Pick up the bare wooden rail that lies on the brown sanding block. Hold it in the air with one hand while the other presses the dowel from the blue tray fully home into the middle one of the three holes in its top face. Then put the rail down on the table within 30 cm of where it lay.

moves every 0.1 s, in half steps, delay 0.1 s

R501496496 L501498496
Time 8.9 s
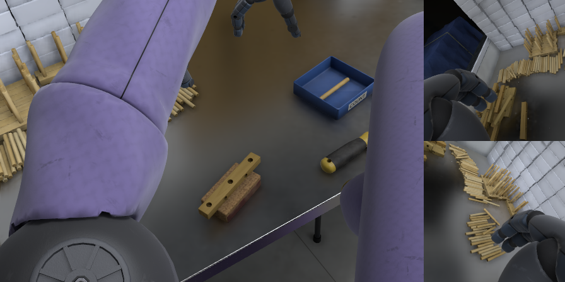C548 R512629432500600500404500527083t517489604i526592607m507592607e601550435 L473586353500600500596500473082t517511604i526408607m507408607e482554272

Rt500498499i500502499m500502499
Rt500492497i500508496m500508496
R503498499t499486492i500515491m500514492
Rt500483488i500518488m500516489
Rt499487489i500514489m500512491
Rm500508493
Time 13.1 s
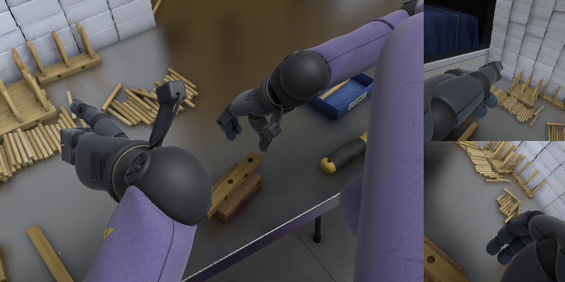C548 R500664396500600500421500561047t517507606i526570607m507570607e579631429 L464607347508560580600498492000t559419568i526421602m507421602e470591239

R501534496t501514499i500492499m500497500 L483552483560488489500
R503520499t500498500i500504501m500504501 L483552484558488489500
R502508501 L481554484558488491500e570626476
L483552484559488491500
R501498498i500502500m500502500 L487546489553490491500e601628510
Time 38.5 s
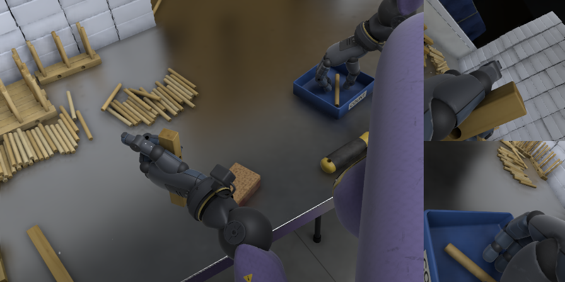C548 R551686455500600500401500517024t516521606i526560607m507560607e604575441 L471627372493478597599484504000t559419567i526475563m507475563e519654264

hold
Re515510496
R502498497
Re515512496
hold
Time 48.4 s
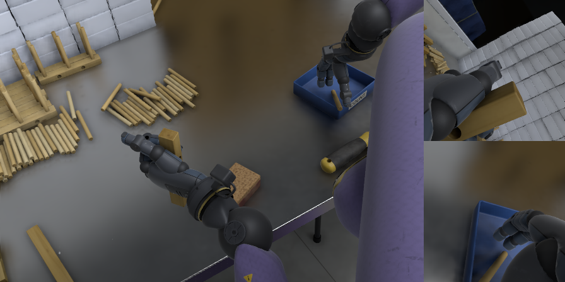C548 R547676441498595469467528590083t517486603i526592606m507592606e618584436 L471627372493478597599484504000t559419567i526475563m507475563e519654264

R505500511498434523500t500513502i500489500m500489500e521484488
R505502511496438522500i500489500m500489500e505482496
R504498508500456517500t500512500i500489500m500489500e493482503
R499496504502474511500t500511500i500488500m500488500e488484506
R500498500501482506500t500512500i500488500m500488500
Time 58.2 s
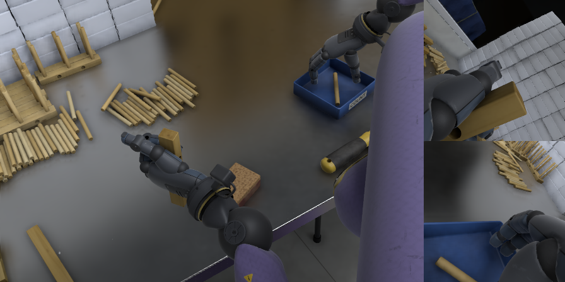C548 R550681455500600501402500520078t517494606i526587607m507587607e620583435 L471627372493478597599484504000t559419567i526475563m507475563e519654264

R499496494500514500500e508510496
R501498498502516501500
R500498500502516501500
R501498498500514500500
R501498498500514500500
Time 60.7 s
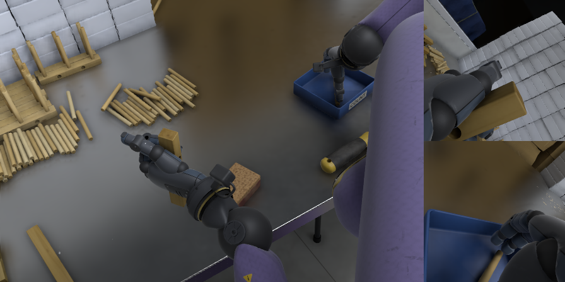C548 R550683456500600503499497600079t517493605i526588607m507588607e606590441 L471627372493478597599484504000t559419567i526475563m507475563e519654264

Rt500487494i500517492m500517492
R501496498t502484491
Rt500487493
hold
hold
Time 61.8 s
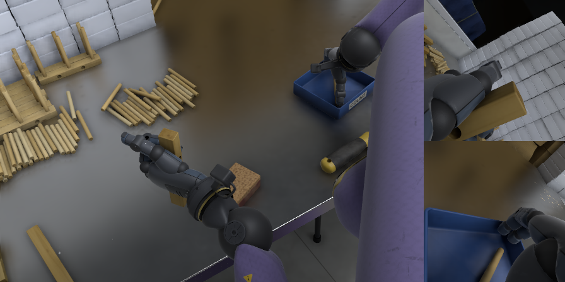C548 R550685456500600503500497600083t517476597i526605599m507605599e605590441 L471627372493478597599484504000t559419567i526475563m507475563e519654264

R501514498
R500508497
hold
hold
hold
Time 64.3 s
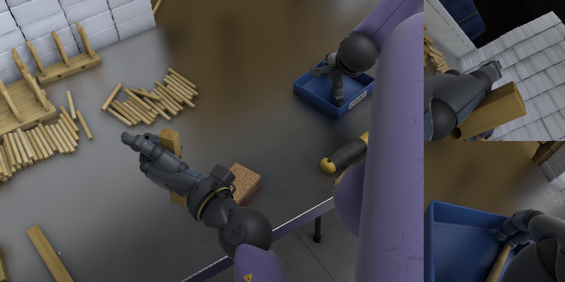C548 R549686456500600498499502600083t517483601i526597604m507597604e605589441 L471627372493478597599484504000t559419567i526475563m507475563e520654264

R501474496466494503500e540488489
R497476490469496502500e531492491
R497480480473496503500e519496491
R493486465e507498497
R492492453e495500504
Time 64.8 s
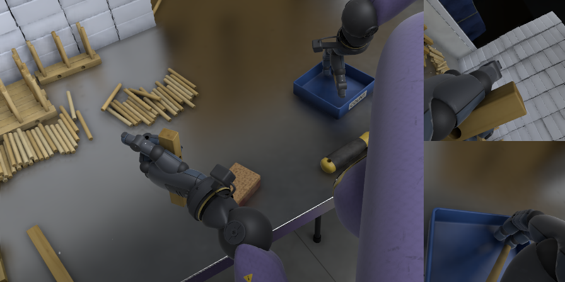C548 R549681452499596471495529596083t517483601i526597604m507597604e612586438 L471627372493478597599484504000t559419567i526475563m507475563e520654264

R494498447500500500500
R495500449
R497502466
R497506483
R500506493
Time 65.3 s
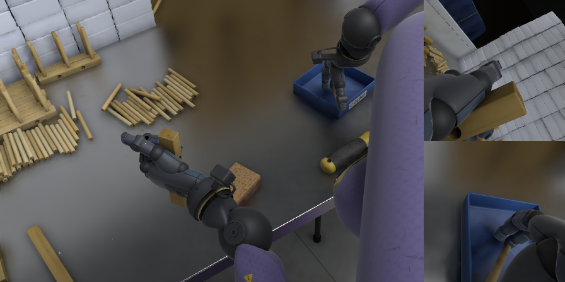C548 R547681441498596471495529596083t517483601i526597604m507597604e610587439 L471627372493478597599484504000t559419567i526475563m507475563e520654264

hold
R501500498
R501498498t499502501i500496501
Rt500501500i500499500m500499500
Rt500499499i500501499m500501499
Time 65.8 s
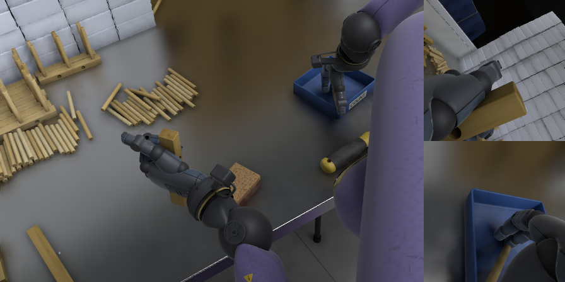C548 R547683441498596471495529596083t517483601i526597604m507597604e609587440 L471627372493478597599484504000t559419567i526475563m507475563e520654264

Rt500497498i500503498m500503498
Rt501495498i500505497m500505497
Rt499493496i500507495m500508494
Rt499496497i500505496m500505496
Rt499498498
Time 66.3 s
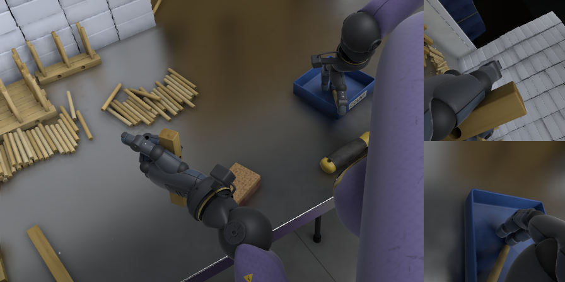C548 R547683441498596471495529596083t518478598i526602601m507602601e609587440 L471627372493478597599484504000t559419567i526475563m507475563e520654264

R501496498
R501490498499496502500
R501480498499488504500t500503502i500495504m500495504
R501466498500476510500t500512507i500489507m500489507
R502460501501462513500i500489507m500489507
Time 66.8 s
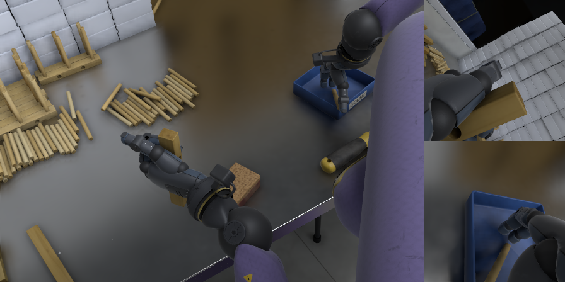C548 R547680441498595470488529595083t517477597i526603600m507603600e614586438 L471627372493478597599484504000t559419567i526475563m507475563e520654264

R504474505500450517500i500488505m500488505
R505492511499440522500t500504502i500488502m500488502
R505500511498436523500t500504502i500489501m500489501
R505500511498438523500t500506502i500487500m500487500
R503498507498456516500t500510502i500487500m500487500
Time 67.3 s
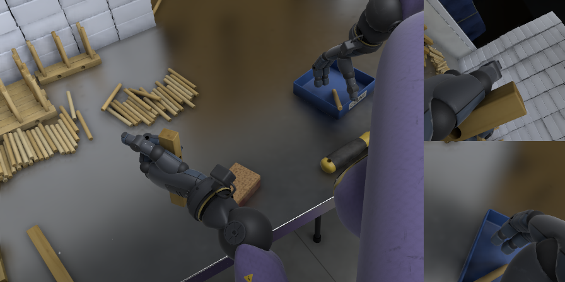C548 R548677443497595468439524576080t516489604i526584606m507584606e621580434 L471627372493478597599484504000t559419567i526475563m507475563e520654264

R499498504500474510500t500510501i500488500m500488500
R500498500501484506500t500512500i500488500m500488500e489494505
R503498500499486504500t500512500i500488500m500488500
R503496500499486504500t500512500i500490500m500490500
R502498501499486504500t500512500i500495500m500495500e481490509
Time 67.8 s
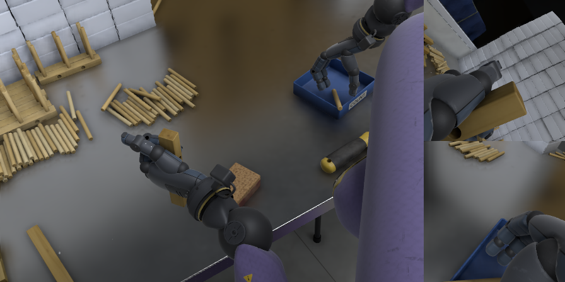C548 R548677444497594467423519561048t517504605i526567606m507567606e618577435 L471627372493478597599484504000t559419567i526475563m507475563e519654264

R502498501501488506500t500511500i500497500m500497500
R503498502502488504500t500501500m500499500e496500502
R503498502502486504500t500502500i500496500m500497500
R502498501501484506500t500504500i500499500m500499500
R502498501500480507500t500504500i500498500
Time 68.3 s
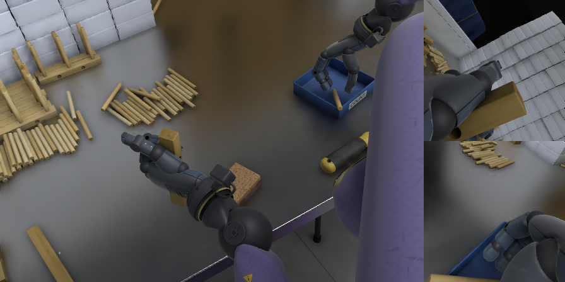C548 R548677445497594467416516552031t516514606i526561606m507561606e617576436 L471627372493478597599484504000t559419567i526475563m507475563e520654264

R500500500499476509500t500504500i500501500m500501500e521538491
R500500500499474509500
R502498501499474509500e508530496
R503498502500472510500
R504500505501464513500
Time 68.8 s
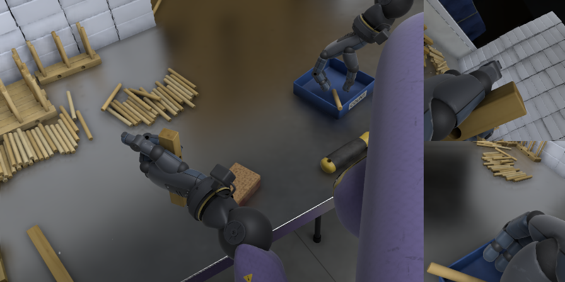C548 R548678446498594465406510533026t517519606i526561606m507561606e622585434 L471627372493478597599484504000t559419567i526475563m507475563e519654264

R502500504499462514500
R500498503499470512500
R502496501500482507500
R500496500500492503500
hold
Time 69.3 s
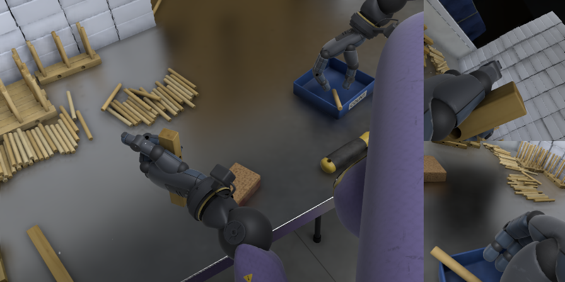C548 R549678448498593464400500506026t517519606i526561606m507561606e621593433 L471627372493478597599484504000t559419567i526475563m507475563e520654264

hold
R502500497t500501500i500499500m500499500
R504506495t500504500i500498500
R505512494t500503500m500497500
R504518491503500500500t500504500i500498500m500499500
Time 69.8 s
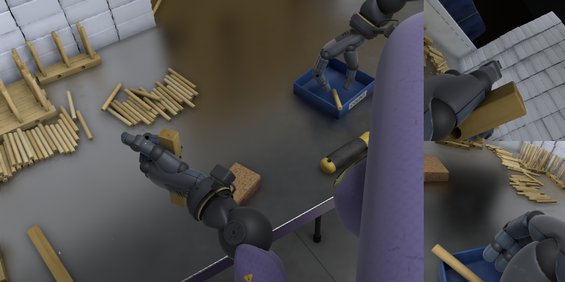C548 R549680448498593464400500505023t517521606i526560606m507560606e621594433 L471627372493478597599484504000t559419567i526475563m507475563e520654264

R503518490t500499500i500501500
R503516490t500504499i500498499m500499500
R500510493t500499500i500499500e487498508
R501504496m500499500e487500508
R502500497t500499500
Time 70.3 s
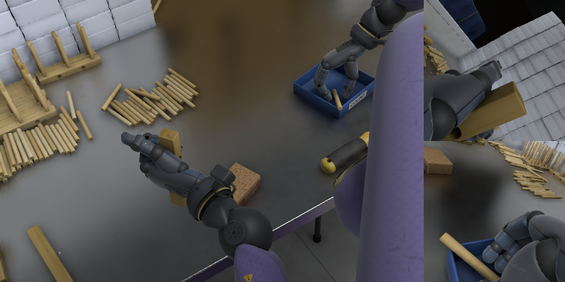C548 R549684446498594465400500505019t517523605i526558606m507558606e619594434 L471627372493478597599484504000t559419567i526475563m507475563e520654264

hold
hold
Rt500504500i500496500m500496500
hold
Rt500504500i500495500m500495500
Rt500504500i500495500m500495500
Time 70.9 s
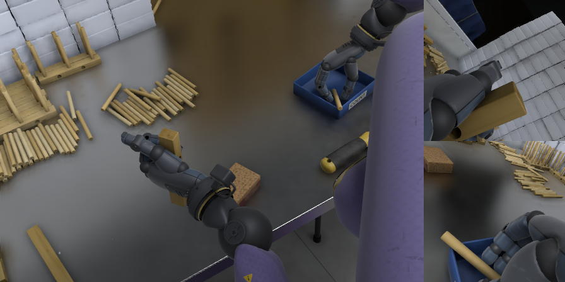C548 R549684446498594465400500505014t517525605i526555606m507555606e619594434 L471627372493478597599484504000t559419567i526475563m507475563e520654264

Ri500495500m500495500
Rt500503500i500495500m500495500
Rt500499500i500501500m500495500
Rt500503499i500499499m500500499
Rt501508498i500497498m500499499
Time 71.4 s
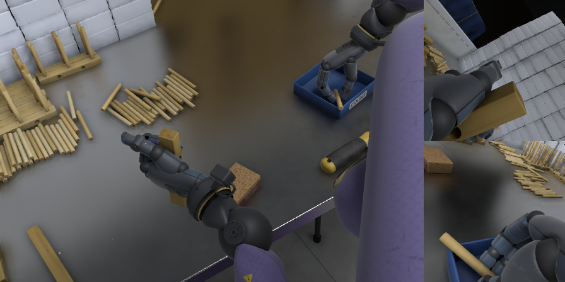C548 R549684446498594465400500505008t517527606i526550607m507550607e619594434 L471627372493478597599484504000t559419567i526475563m507475563e520654264

Ri500496498
Ri500495498m500498499
Rt500507498m500497499
hold
hold
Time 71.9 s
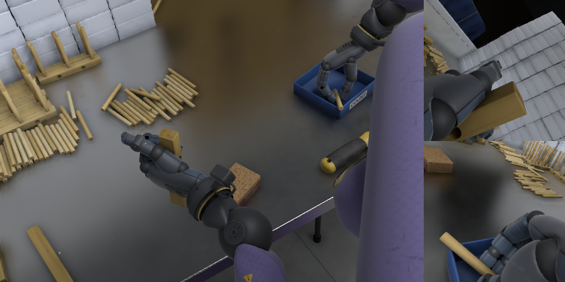C548 R549684446498594465400500505006t517529605i526550606m507550606e619594434 L471627372493478597599484504000t559419567i526475563m507475563e520654264

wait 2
Rt501513496i500491496m500495498
Rt502521491i500485492m500492496
Rt503525489i500483491m500490496
Ri500483491
hold
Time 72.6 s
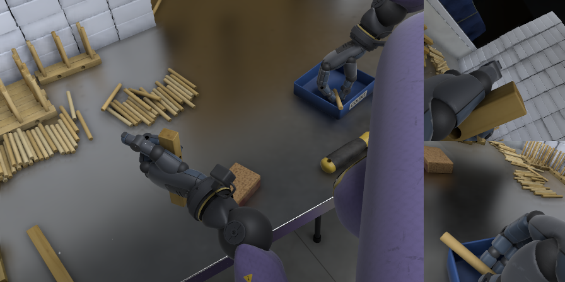C548 R549684446498594465400500505004t517530605i526550606m507550606e619594434 L471627372493478597599484504000t559419567i526475563m507475563e520654264

Ri500483491
hold
R500486497
R500470497
R499448494
R492430487502502501500
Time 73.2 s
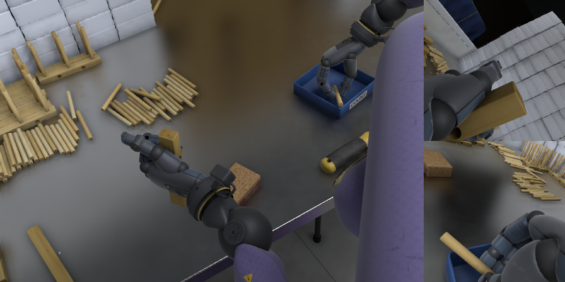C548 R549679446498594465400500505004t517530605i526550606m507550606e622592433 L471627372493478597599484504000t559419567i526475563m507475563e520654264

R466426465507506500500
R444436445512510501500
R445454446510510503500
R461470462506508502500
R471478472504506501500
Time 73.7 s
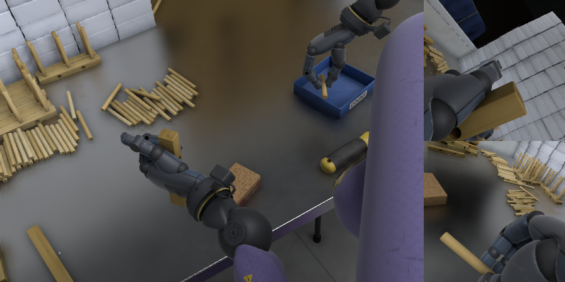C548 R538666436495596472401499512004t517530605i526550606m507550606e622582433 L471627372493478597599484504000t559419567i526475563m507475563e520654264

R475480472506506502500
R474480471506506502500
R472480470503504502500e477482511
R472482470503504502500e488502506
R474482471504506501500
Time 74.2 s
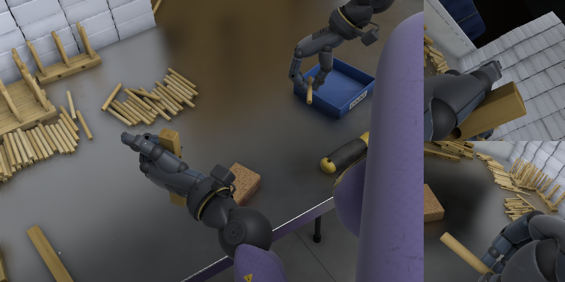C548 R530661429493597477401496516004t517530605i526550606m507550606e616575436 L471627372493478597599484504000t559419567i526475563m507475563e520654264

R474482471506506502500
R474480471506506502500
R474480471506506502500
R471480469507506500500
R452470451510508500500
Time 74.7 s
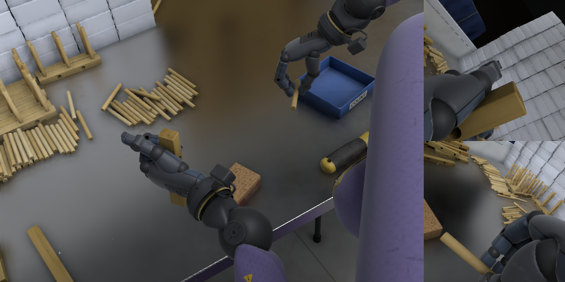C548 R522657421490598483402494521004t517530605i526550606m507550606e615581437 L471627372493478597599484504000t559419567i526475563m507475563e519654264

R429456431513512502500
R417448423516516504500
R417448420516516504500
R418450422516516504500
R420450423516516502500
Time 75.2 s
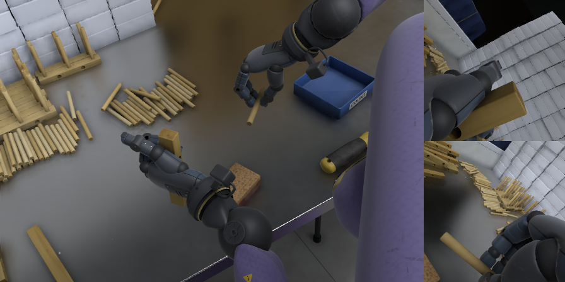C548 R503646404487599496406488531004t517530605i526550606m507550606e595587444 L471627372493478597599484504000t559419567i526475563m507475563e519654264

R421452421516514502500e327504487
R428458421515512503500
R447472433510508503500
R467486447504504501500
R479494458
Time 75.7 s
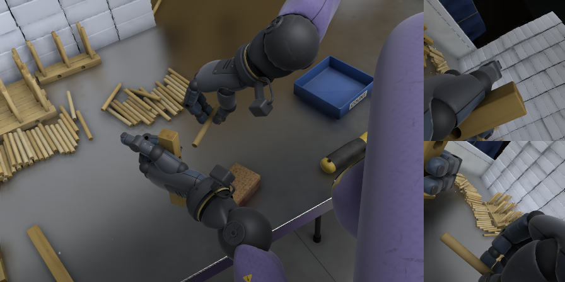C548 R485636386485598509410483540004t517530605i526550606m507550606e554589440 L471627372493478597599484504000t559419567i526475563m507475563e520654264

R484498464
R490498473
R496498482
hold
hold
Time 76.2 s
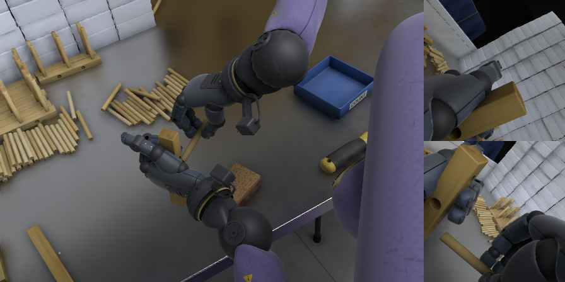C548 R482636379485598509410482540004t517530605i526550606m507550606e543590435 L471627372493478597599484504000t559419567i526475563m507475563e520654264

hold
hold
R498496496
R494496495497498500500
R490496493500490500500e502490504
R489496495503482500500
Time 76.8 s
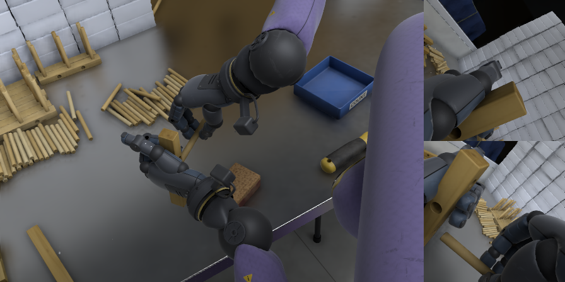C548 R481636379485598508409483539004t517530605i526550606m507550606e543590434 L471627372493478597599484504000t559419567i526475563m507475563e520654264

R489494495503476500500
R489494495503478500500
R493494493503486500500
R497496490
R497498493
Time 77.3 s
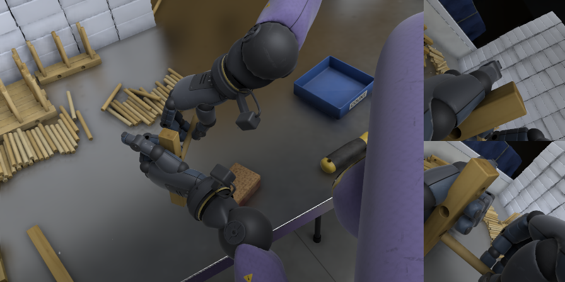C548 R478635377484598508404483523004t517530605i526550606m507550606e544588435 L471627372493478597599484504000t559419567i526475563m507475563e520654264

R498496496
R497496498
R497496498500502500500
R504498495497510500500
R509498494496518502500
